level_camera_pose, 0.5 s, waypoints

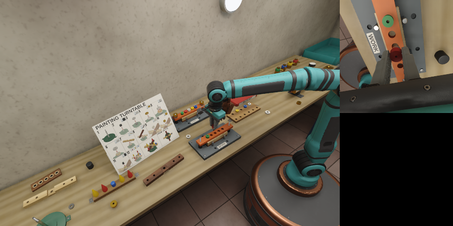R 171 705 715, 0 100 1, -51 0 86, 20. Base. Camera 840, -7 64 77, 99 11 0
R543676429500600501449500586020 B500500500

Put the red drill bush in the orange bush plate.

R540684425500600500449500586000
